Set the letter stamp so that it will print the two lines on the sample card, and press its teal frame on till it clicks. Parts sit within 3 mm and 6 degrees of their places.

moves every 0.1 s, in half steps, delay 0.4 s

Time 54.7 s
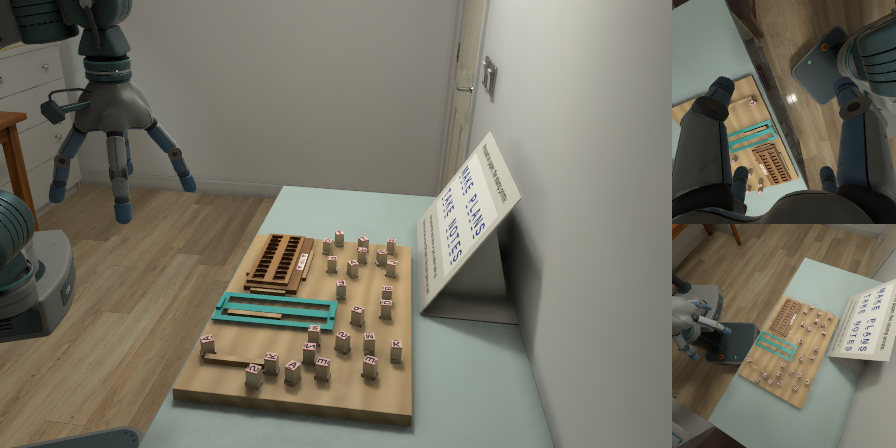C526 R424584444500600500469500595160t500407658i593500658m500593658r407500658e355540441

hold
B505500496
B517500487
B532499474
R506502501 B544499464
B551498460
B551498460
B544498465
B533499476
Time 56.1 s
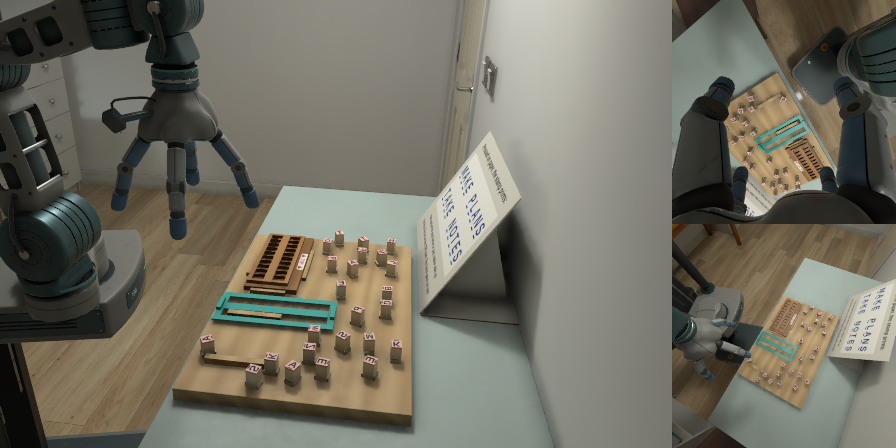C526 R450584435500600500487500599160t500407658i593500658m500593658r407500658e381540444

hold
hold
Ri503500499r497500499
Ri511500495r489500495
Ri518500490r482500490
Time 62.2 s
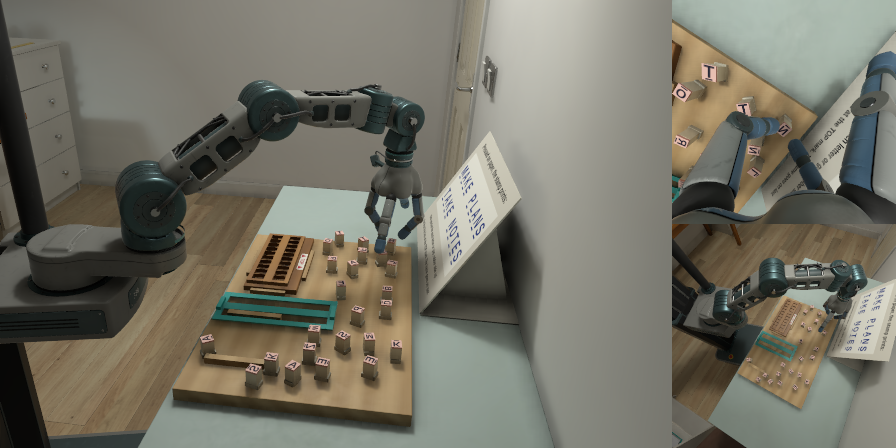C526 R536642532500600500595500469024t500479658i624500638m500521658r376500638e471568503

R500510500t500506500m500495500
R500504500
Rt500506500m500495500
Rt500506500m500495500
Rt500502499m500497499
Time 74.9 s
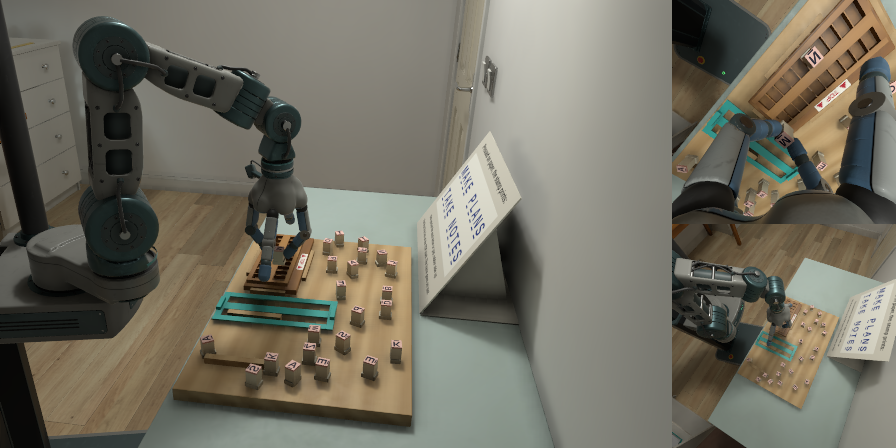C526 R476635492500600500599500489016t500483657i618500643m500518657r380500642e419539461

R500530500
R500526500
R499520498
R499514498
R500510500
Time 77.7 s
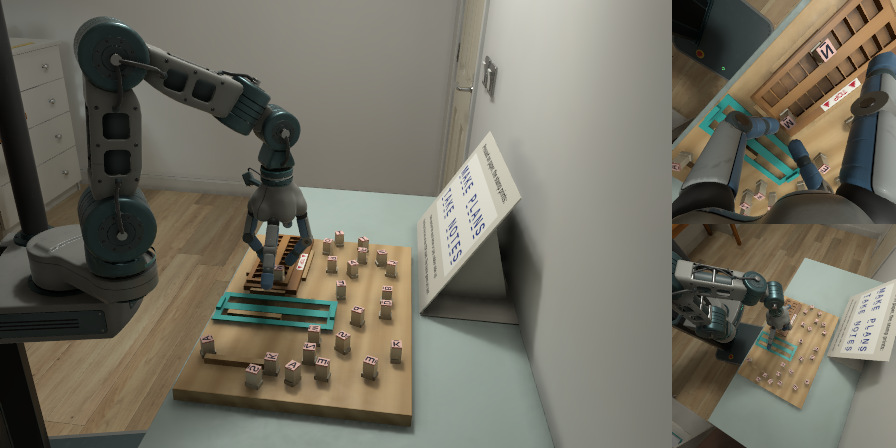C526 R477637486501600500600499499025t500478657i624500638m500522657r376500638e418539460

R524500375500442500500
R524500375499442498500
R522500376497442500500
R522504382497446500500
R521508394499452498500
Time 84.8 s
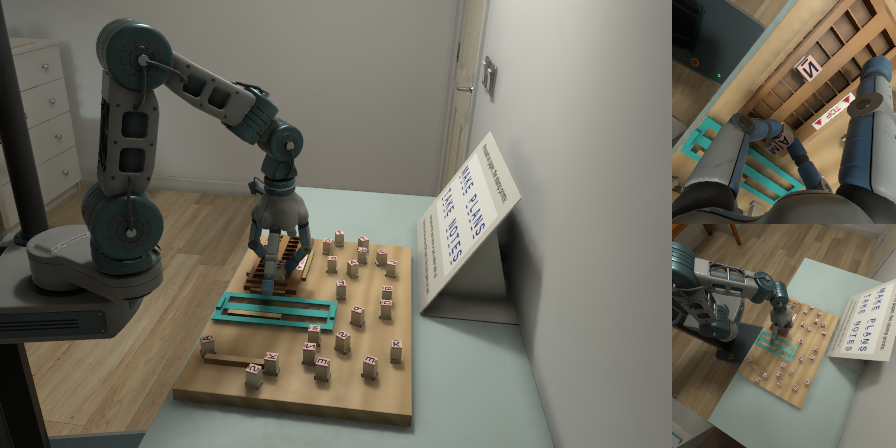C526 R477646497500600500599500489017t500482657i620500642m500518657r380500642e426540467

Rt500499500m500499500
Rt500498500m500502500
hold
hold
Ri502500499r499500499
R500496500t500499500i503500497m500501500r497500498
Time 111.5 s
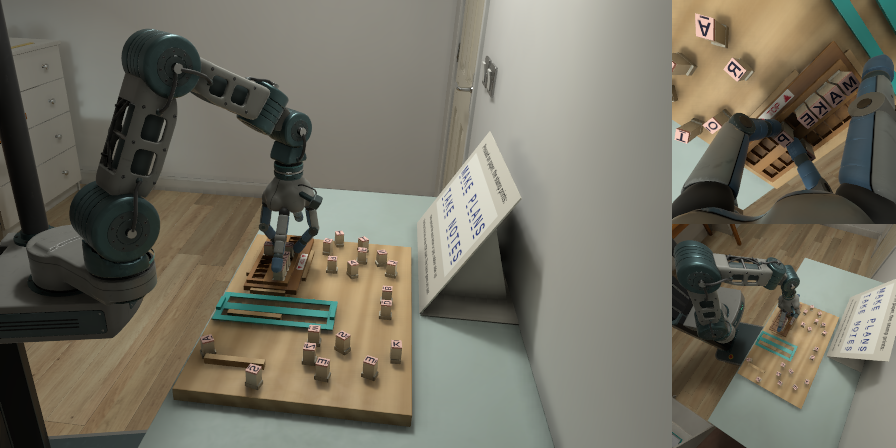C526 R479645517500600500401500512017t500481657i621500641m500518658r380500642e433544475

R529474496500502500500r497500497
R556484491500506500500i502500498r497500497
R584494485500510500500
R604498480500514500500
R616500478500516500500i501500499r499500499
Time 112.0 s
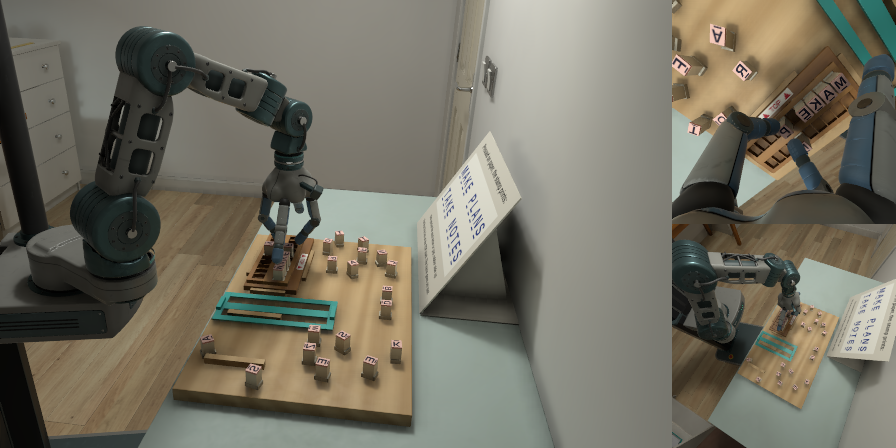C526 R481638516500600500401500512023t500479657i622500640m500521658r379500641e432543474

R620500478500516500500
R623502478502516499500
R616504478500514497500
R604508482499512498500
R582514486499510498500
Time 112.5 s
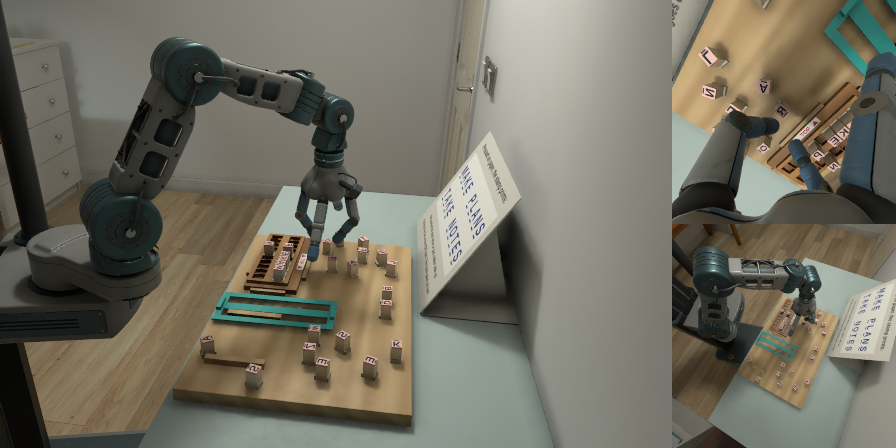C526 R506636512499600500403499523025t500478657i624500639m500522658r376500639e449550479

R556520491500508497500
R528518494
R512514499
R503510500
hold
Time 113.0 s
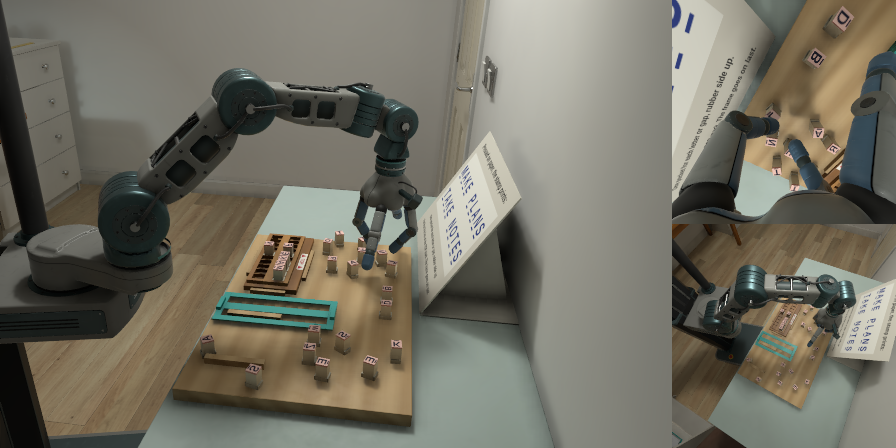C526 R532639507499600500406499533025t500478657i624500638m500522658r376500638e466563484

hold
hold
hold
hold
R500512500
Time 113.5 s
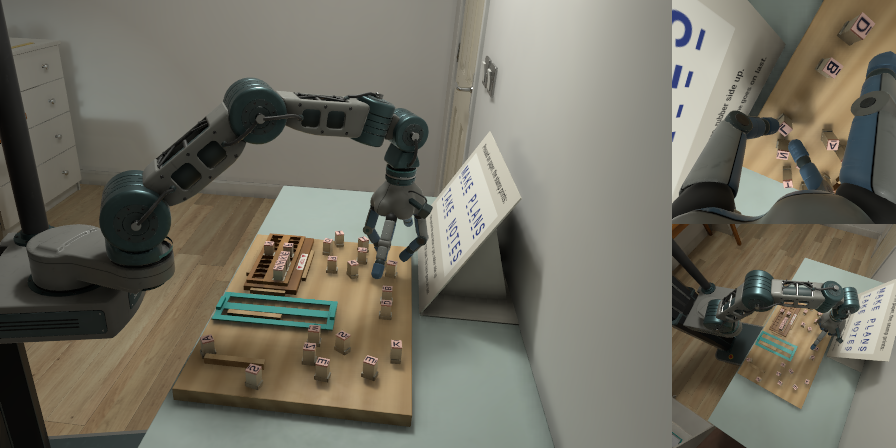C526 R535641506500600500406500534025t500478657i624500638m500522658r376500638e467564484

R498524501
R498530501e505514496
R500526500
R502518499
R500510500t500504500m500495500
R498504501
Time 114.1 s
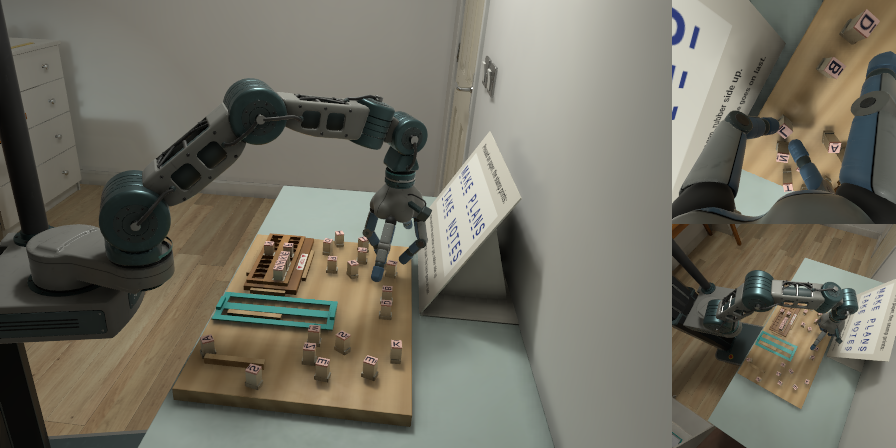C526 R534645507500600500406500534025t500478657i624500638m500522658r376500638e468565484

Rt500504500m500495500
R500500500t500504500m500495500
Rt500501500m500498499
Rt500501499i499500501m500497498r501500501
R500498500i498500502r502500502
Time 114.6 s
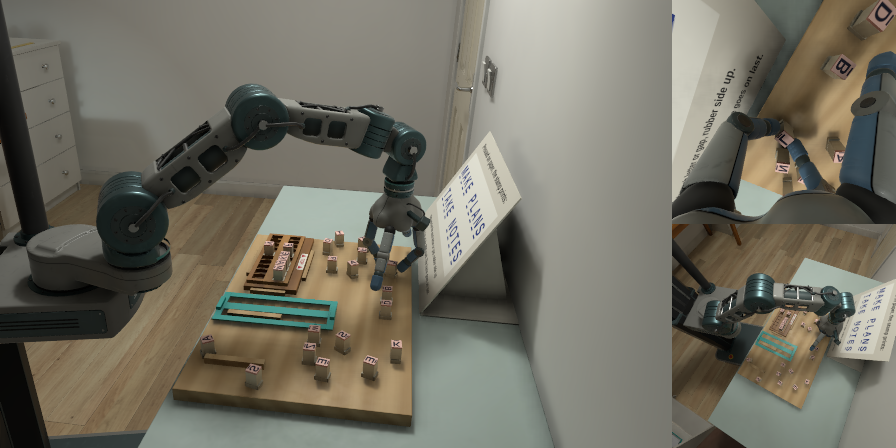C526 R535648507500600500406500535018t500481657i624500638m500518658r376500638e468566483

R500486500
R500468500i498500502m500498499r502500502
R498450501500504500500
R496440501500508500500
R485446504500524500500
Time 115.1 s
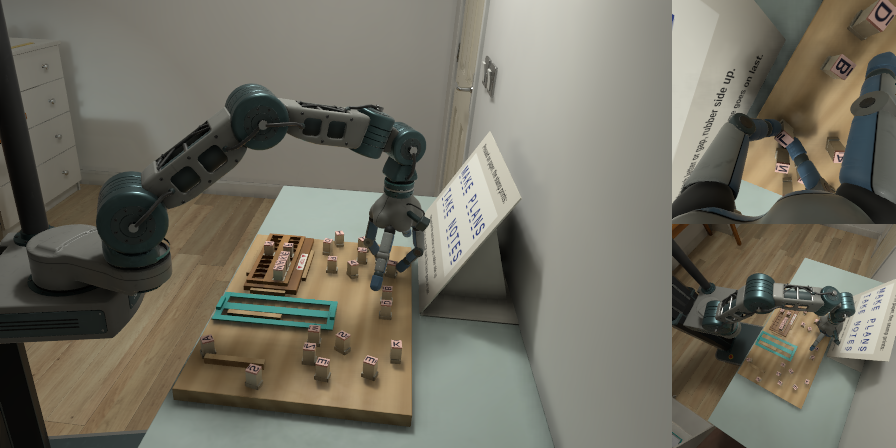C526 R535648507500600500406500535016t500482657i623500639m500517657r377500639e468566483

R470460507500542500500
R455478513498566501500
R444492515498584501500
R438498517500592500500
R435498516501596502500
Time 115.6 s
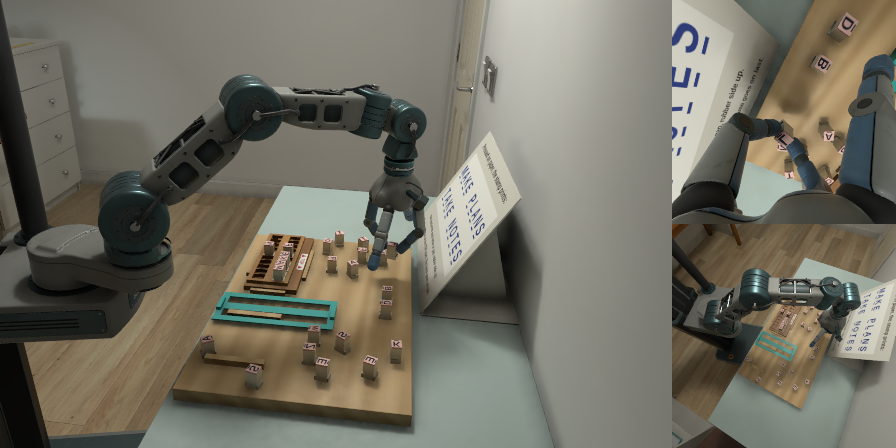C526 R532635507501600500411500546016t500482657i621500641m500517657r379500641e464560483

R436500518501598502500
R434500519501598502500
R434500519501600502500
R436498518501600502500e460480493
R436500518500598503500e461482491
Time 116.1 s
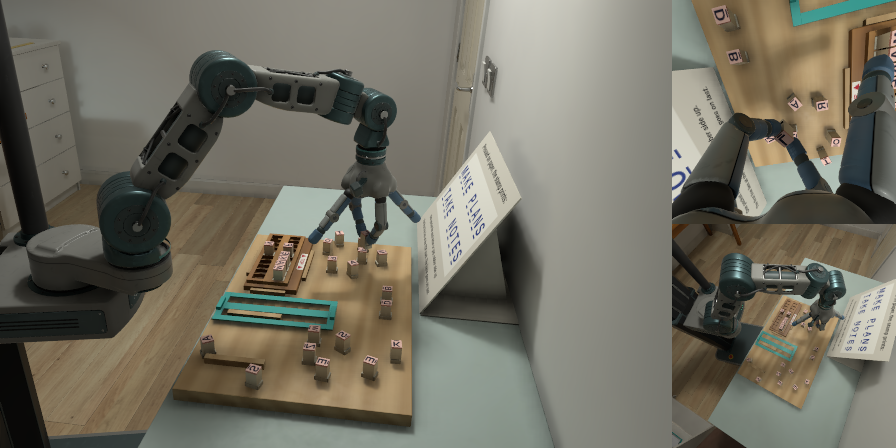C526 R517633511501600500471500596016t500482657i621500641m500517657r379500641e452550482

R435500516500598503500
R435500516501598502500
R434500519501598502500
R437500519501596502500
R442502516500590503500
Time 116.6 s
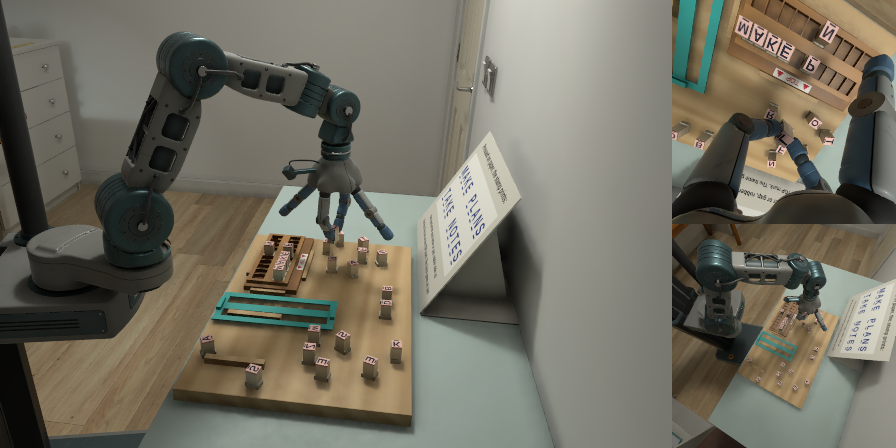C526 R500633516501600500558500581016t500482657i621500641m500517657r379500641e440544481

R452504513500572503500
R464504509500552500500
R481504504500530500500
R491504502501514502500
hold
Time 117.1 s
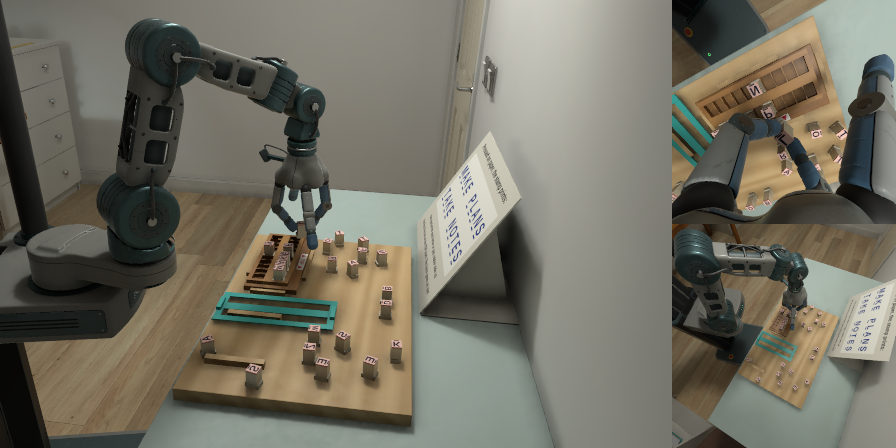C526 R483634521500600500600500509016t500482657i621500641m500517657r379500641e431540480

hold
hold
hold
hold
hold
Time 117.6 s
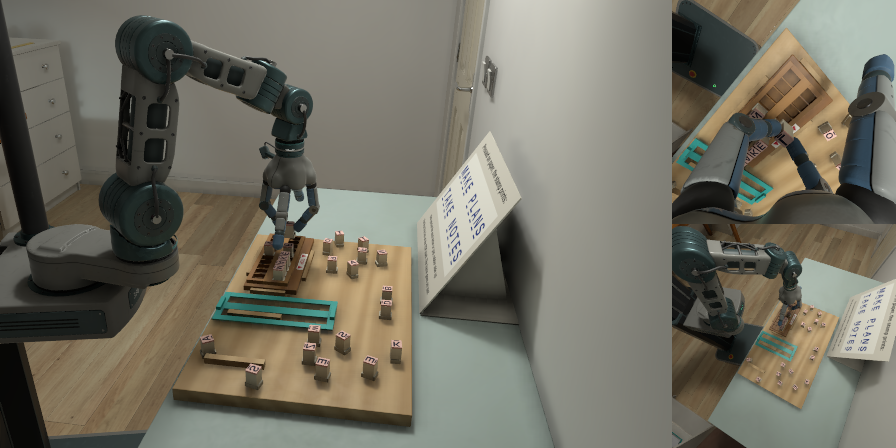C526 R479635522500600500599500489016t500482657i621500641m500517657r379500641e429540479

hold
R500506500
R502514499
R502524499
R500530497
R500528500
R500526500
R500520500
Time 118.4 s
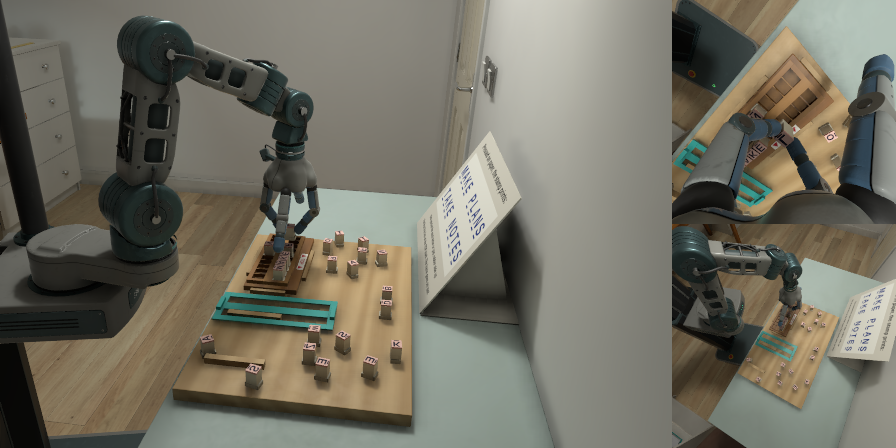C526 R480638522500600500599500489016t500482657i621500641m500517657r379500641e430540480

R500514500
R499510498
R500508500
R500506500
hold
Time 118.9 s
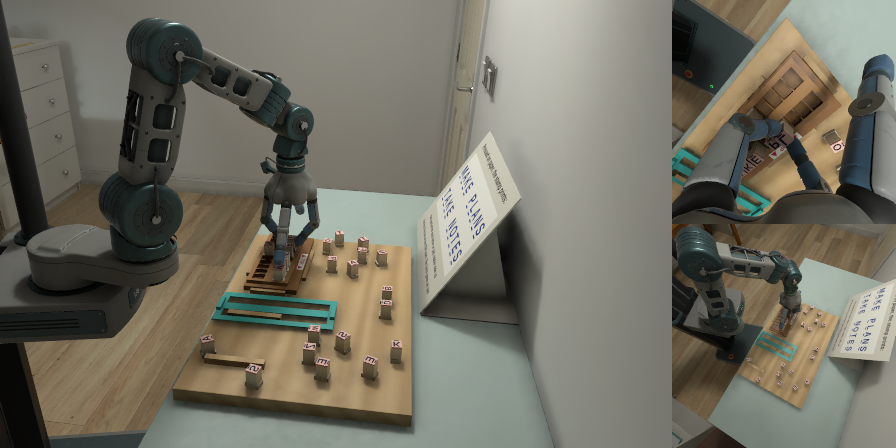C526 R480644522500600500599500489016t500482657i621500641m500517657r379500641e433541482

hold
R500498500
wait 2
Rm500499500
Rt500501500
Rt500499500m500501500
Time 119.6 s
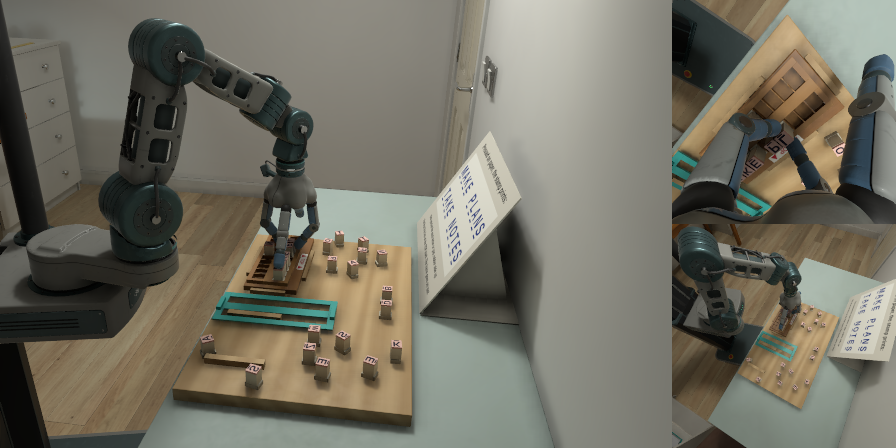C526 R480645521500600500599500489016t500482657i621500641m500517657r379500641e433541483

Rt500497500m500502500
Rt500498500
Rm500502500
Ri501500499r499500499
R500492500i502500498r498500498
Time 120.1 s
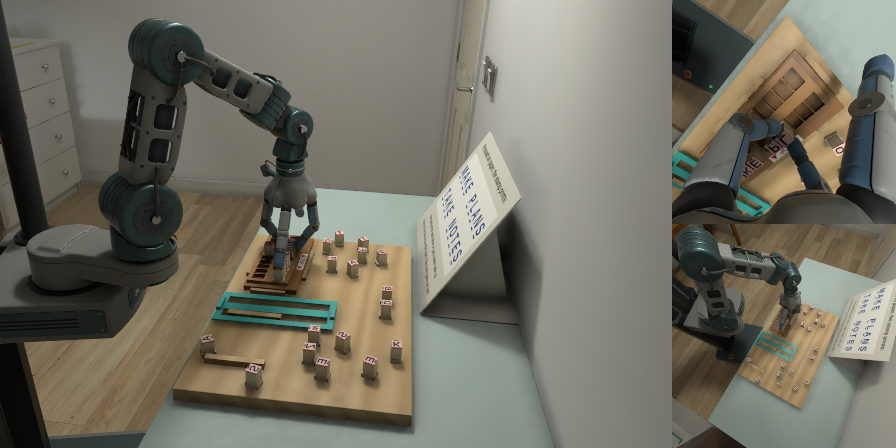C526 R480645521500600500599500489019t500481657i621500641m500518658r379500641e433541483

R500482500t500499500m500502500
R500472500i502500498r498500498
R502468499500496500500t500499500
R509470496500484500500t500499500
R517478492500470500500i501500499
R529490486500450500500
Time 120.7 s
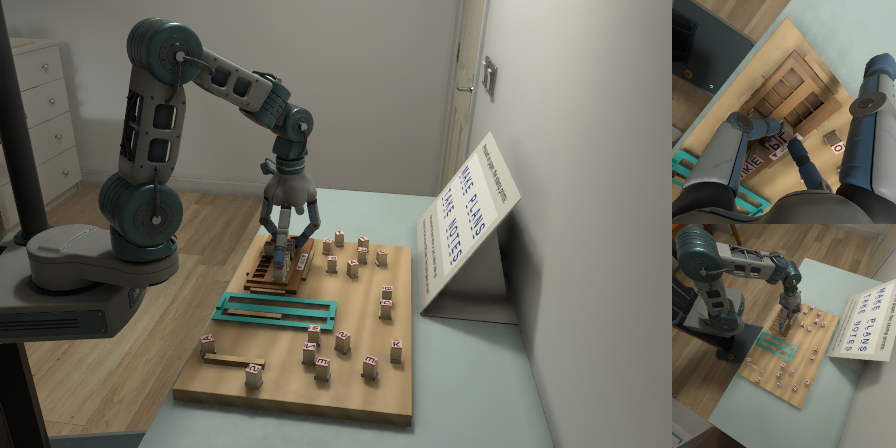C526 R480642522500600500599500489023t500479657i623500639m500521658r377500639e432540481

R540496480500430500500
R548500477498418501500
R550500477499412498500
R552500476499408498500
R551500475500408500500
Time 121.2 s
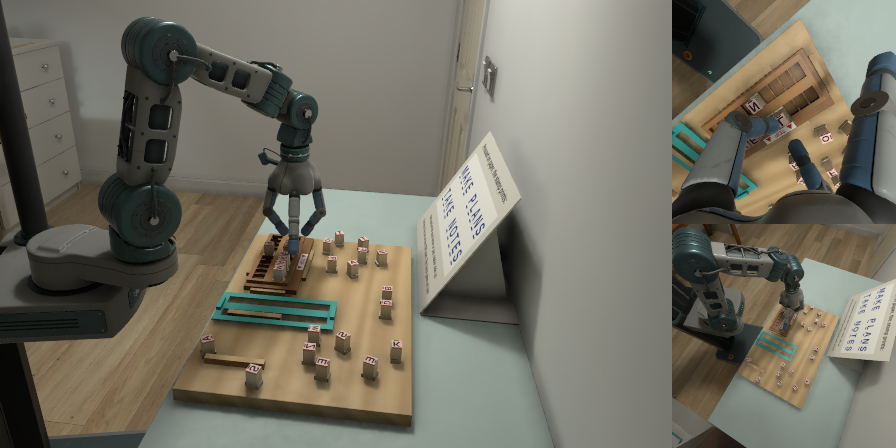C526 R484637519500600500598500518025t500478657i624500638m500522658r376500639e433541480

R551500475500408500500
R552500476502408499500
R552500476500410497500
R552502476499410498500e531522492
R546506478499418498500
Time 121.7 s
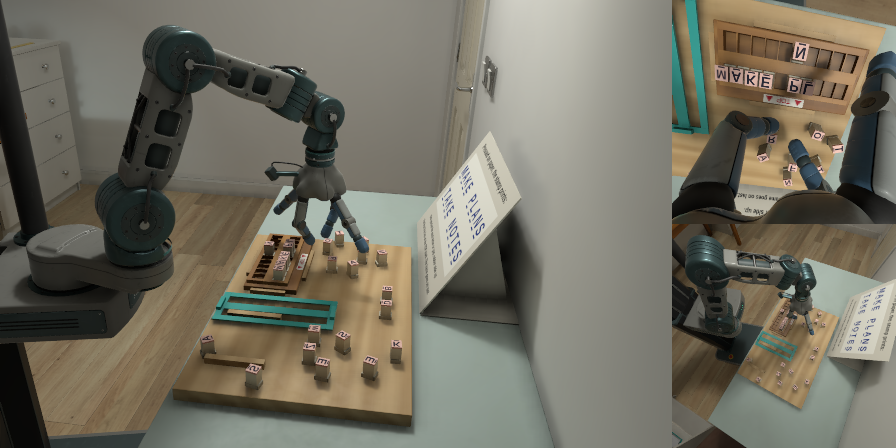C526 R498637513499600500554500584025t500478657i624500638m500522658r376500639e441544479

R537510480500430500500
R528514487500450500500
R517518492500470497500
R508518497500486497500
R502512499
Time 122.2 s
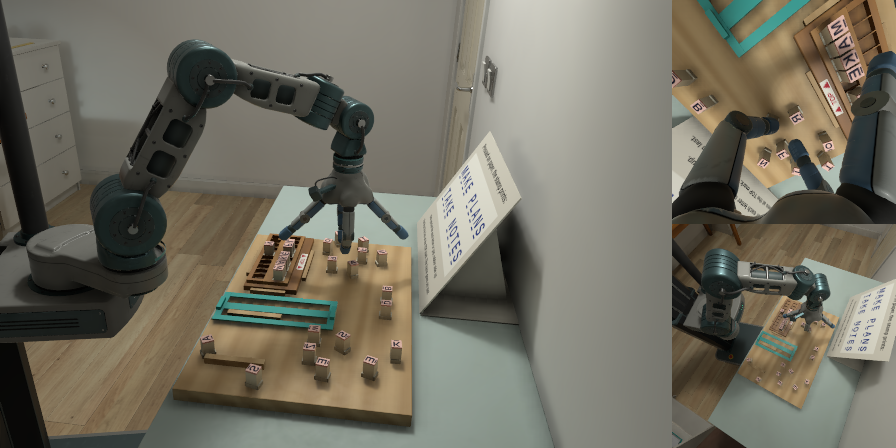C526 R511637507500600500477500597025t500478657i624500638m500522658r376500639e450550478

R500506500
R500502500
hold
hold
hold
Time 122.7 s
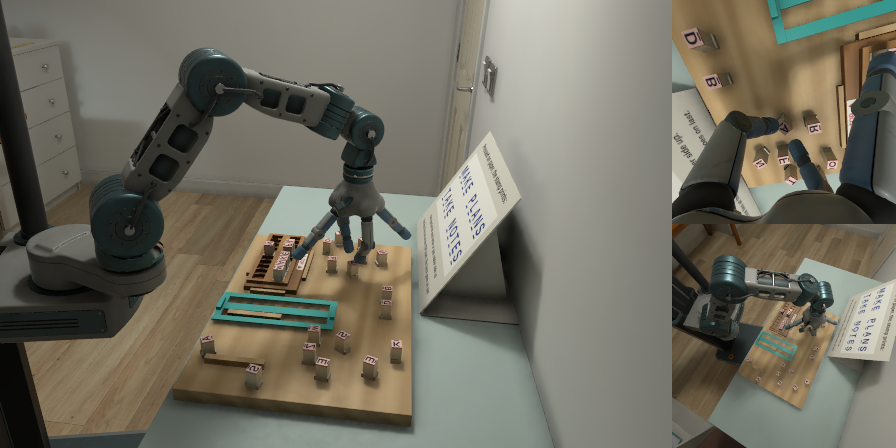C526 R514641505500600500458500591025t500478657i624500638m500522658r376500639e452551478

R498512501
R498524501
R500530500
R500526500
R500518500
R499510498t500505500m500494500
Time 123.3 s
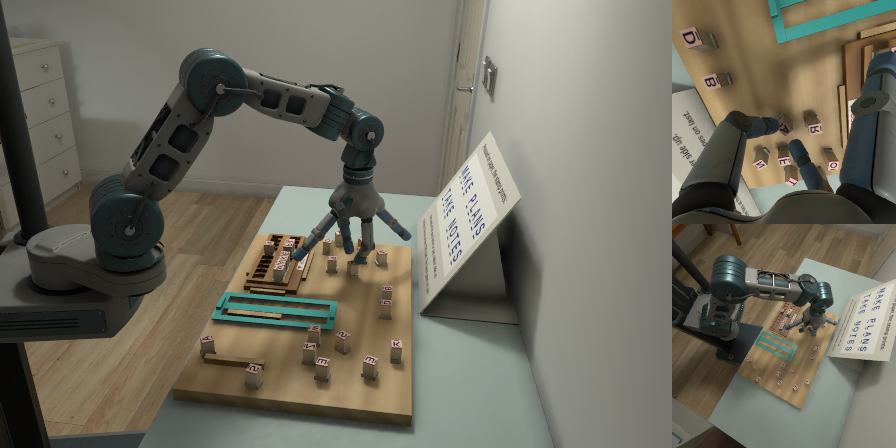C526 R514643505500600500458500591025t500478657i624500638m500522658r376500638e453552478

hold
R500502500t500505500m500494500
Rt500505500
Rt500501499i499500501m500496498r501500500
Ri498500502r502500501
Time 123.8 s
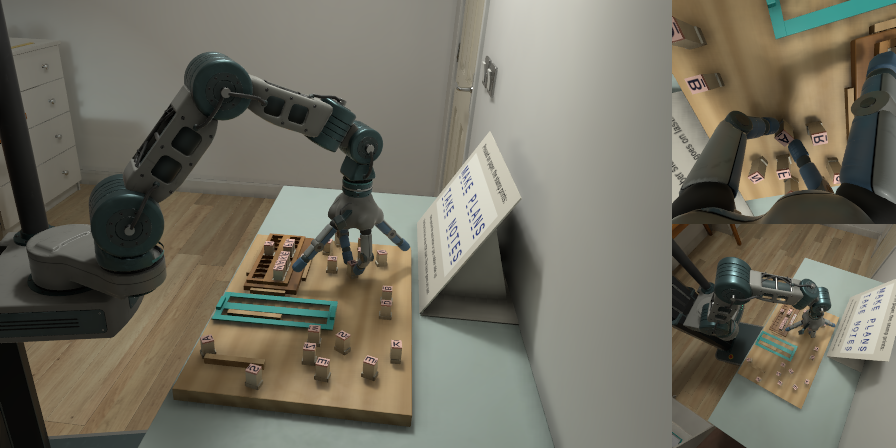C526 R514648505500600500458500591020t500480657i624500638m500520658r376500638e454553479

R500498500r503500503
R500486500i498500502m500497498r503500503
R500468500
R498450501500502500500m500498499r503500503
R497440502500508500500
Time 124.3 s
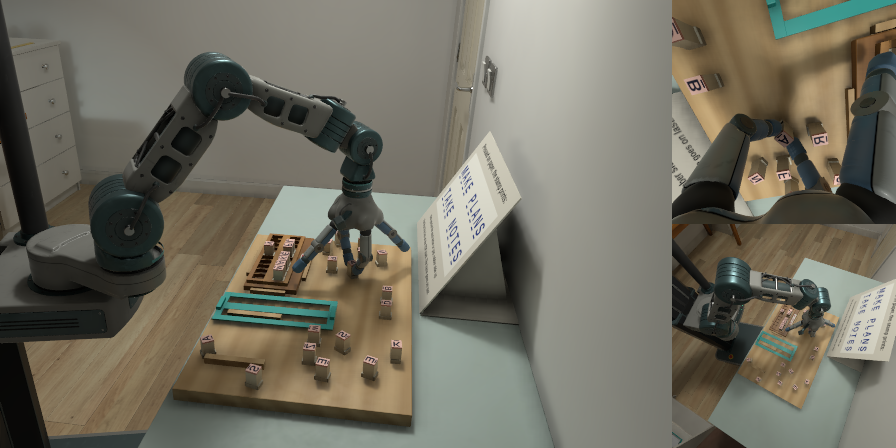C526 R514648505500600500458500591016t500482657i623500639m500517658r378500639e454553479

R486446508500522500500
R476460515498542501500i499500501r499500499
R464478522498564501500
R455492531500580500500
R449498533501590502500
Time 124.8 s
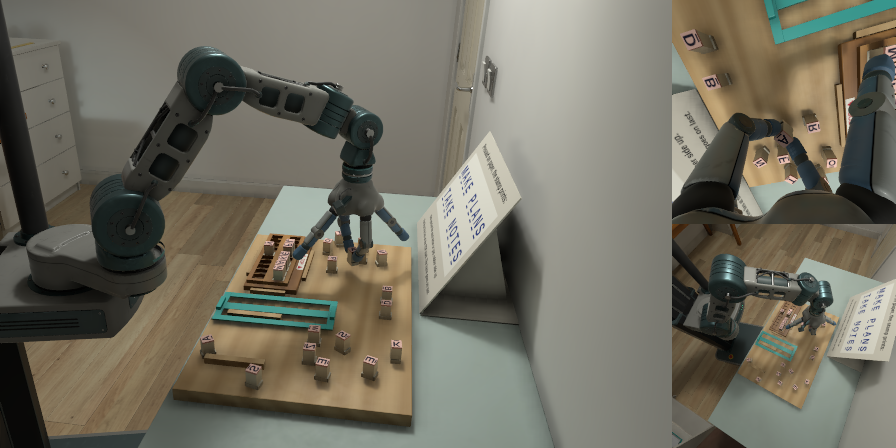C526 R513637505501600500462500593016t500482657i621500641m500517658r381500643e449549478

R446500535501596502500
R447500532500596500500
R445500533500596500500
R445500533501596502500e474492502
R448500534501596502500
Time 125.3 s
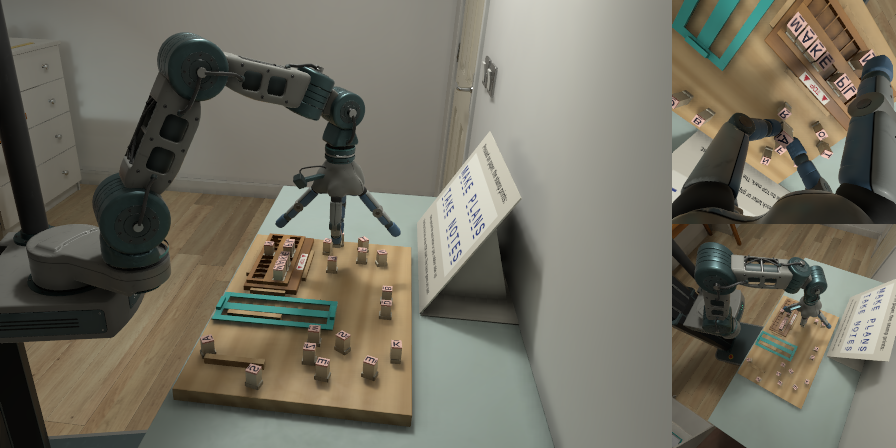C526 R502633512500600500528500596016t500482657i620500641m500517658r380500642e442544480

R449500533501594502500
R451502531501588502500
R461504524501570502500
R473504517500552500500
R486504511500530500500
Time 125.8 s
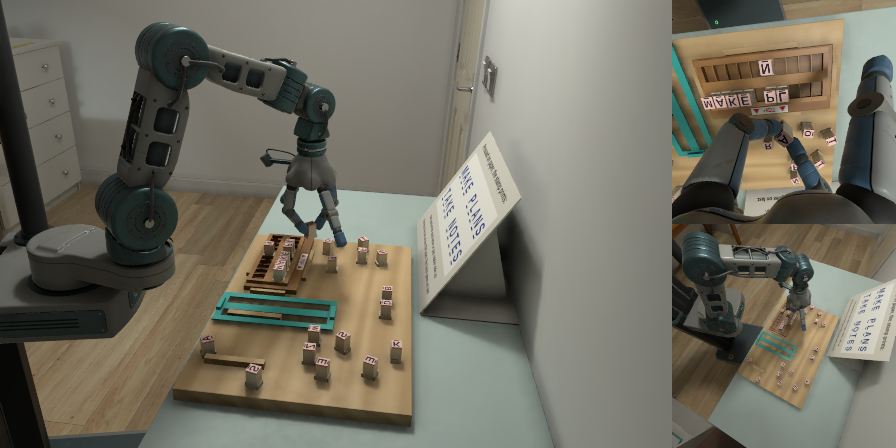C526 R488633521501600500592500539016t500482657i620500641m500517658r380500642e434541481

R492504506501512502500
R497502500
hold
R500500500500500500500
R500500500
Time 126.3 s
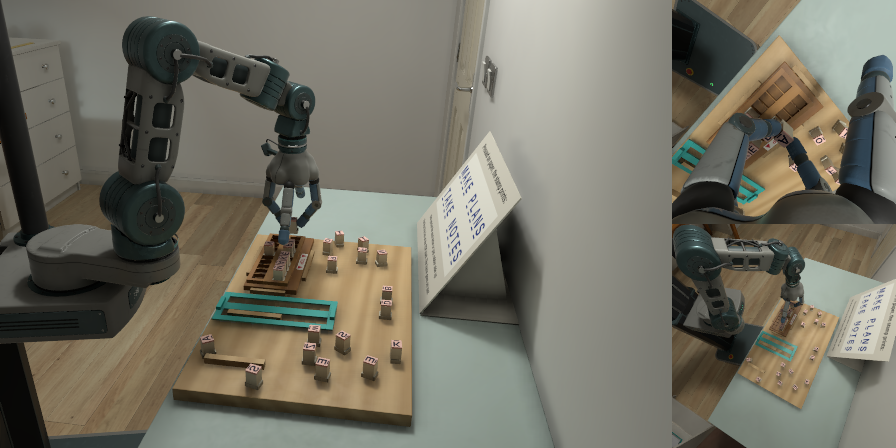C526 R480634527501600500599499490016t500482657i620500641m500517658r380500642e431540483

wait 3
R500506500
R500516500
R500524500
R500528500
R500528500
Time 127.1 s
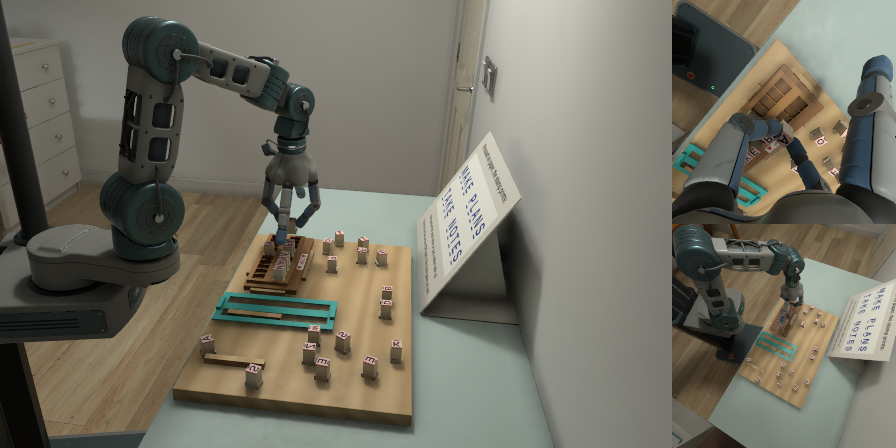C526 R480635527500600500599500489016t500482657i620500641m500517658r380500642e431540483

R499526498
R499520498
R500514500
R501510502
R500508500
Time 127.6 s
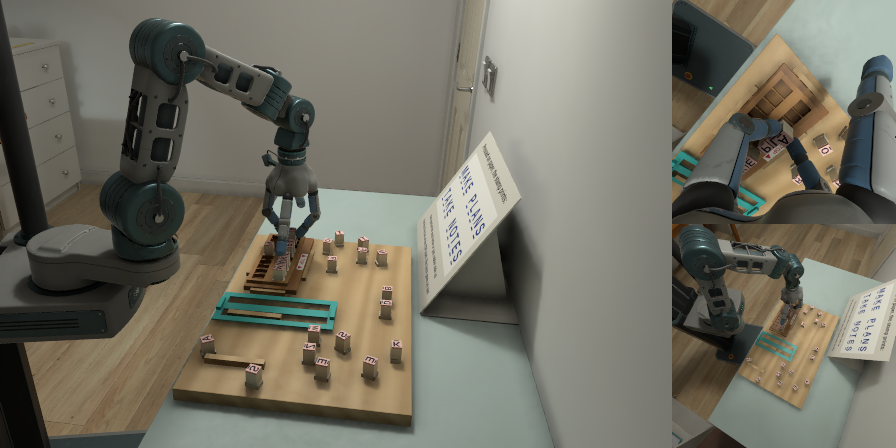C526 R480642527500600500599500489016t500482657i620500641m500517658r380500642e434541485

R500506500
hold
R500500500
hold
hold
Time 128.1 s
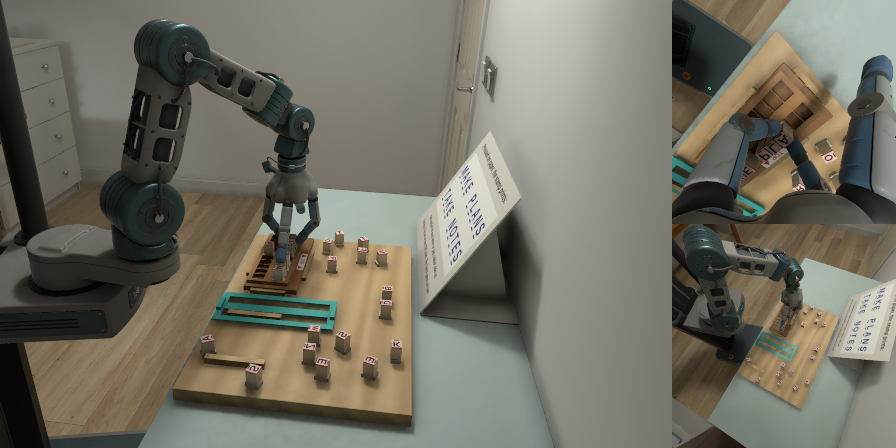C526 R480645527500600500599500489016t500482657i620500641m500517658r380500642e435542486

R500500500500502500500m500499500
Rt500499500m500499500
Rt500498500m500502500
Rt500497500m500502500
hold
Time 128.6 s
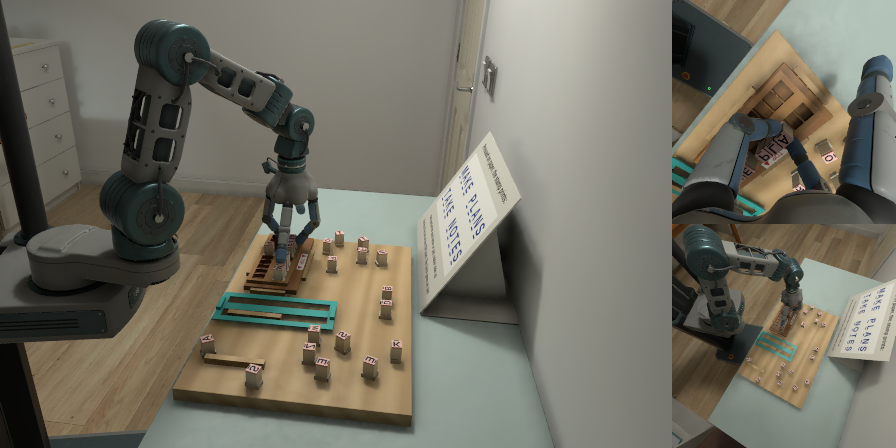C526 R480645527500600500599500489016t500482657i620500641m500517658r380500642e435542486

Rt500501500
R500496500t500501500
R500488500
R500476500t500498500i501500499m500503499r499500499
R502468499500498500500i502500498r497500498
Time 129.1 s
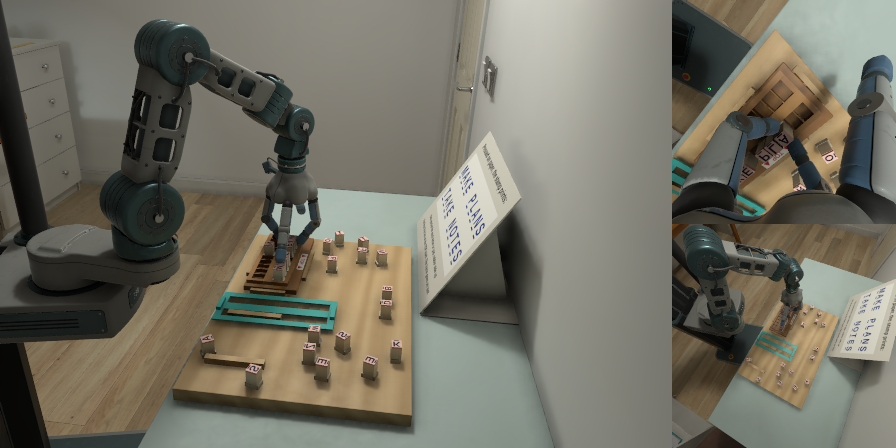C526 R480645527500600500599500488021t500479657i620500641m500519658r380500642e435542486

R506468501500490500500i503500497r497500497
R511474504500476500500m500501500r497500497
R521484512500456500500i502500498
R532494516500434500500
R542500519498418501500r499500499
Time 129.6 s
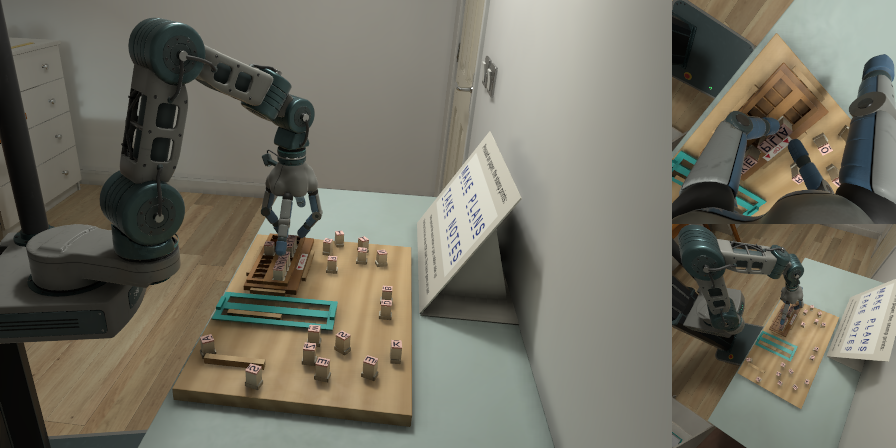C526 R481639527500600500600500491025t500478657i622500640m500522657r378500640e432541484

R547500523500408500500
R548500524500402500500
R548500524499400498500
R548500524499402498500
R548500524502402499500
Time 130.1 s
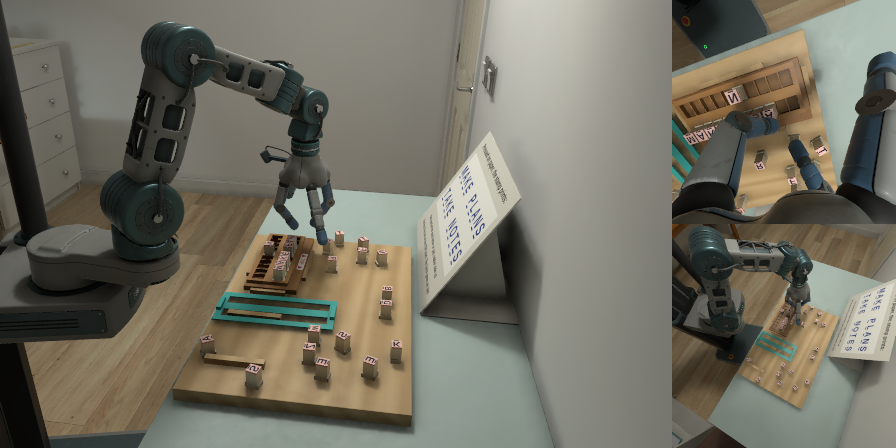C526 R489637531499600500586500551025t500478657i624500638m500522657r376500638e439543488

R544504522502406499500
R540508520502416499500
R530512517499434498500
R521518512499456498500
R511518504502478499500
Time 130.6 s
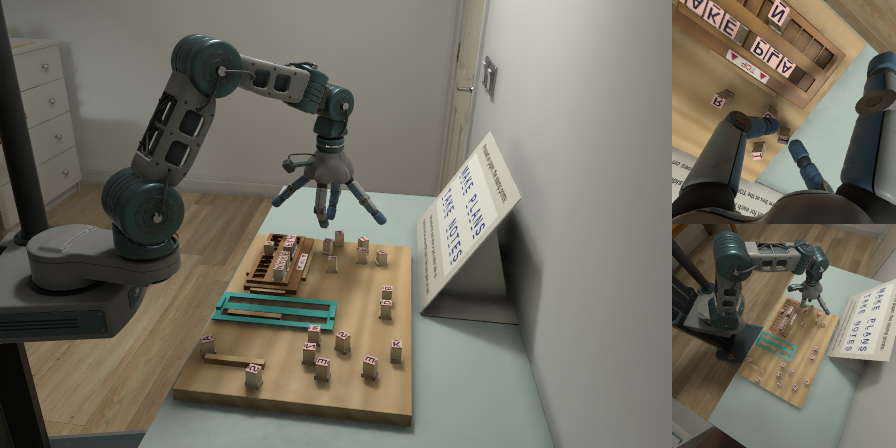C526 R502637537500600500513500599025t500478657i624500638m500522657r376500638e448549495

R504514499502492499500
R502508499
R498504501
R498502501
hold
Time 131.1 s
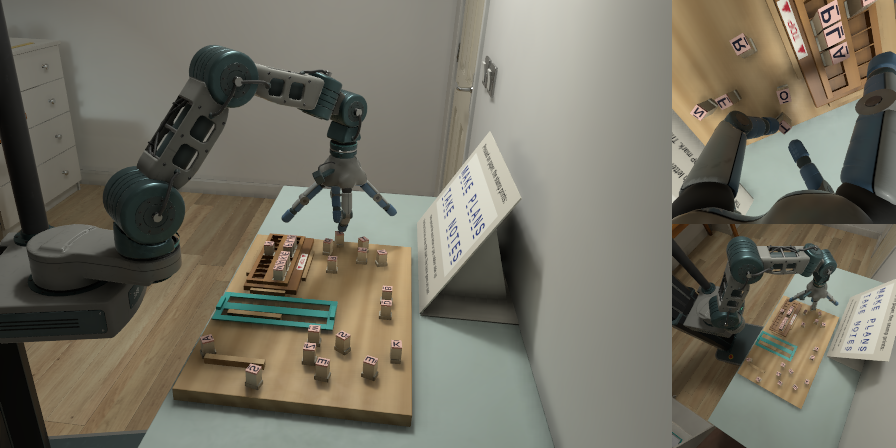C526 R507641539500600500477500597025t500478657i624500638m500522657r376500638e453553498

hold
hold
R500512500
R500524500
R500530500e507514500
R500526500
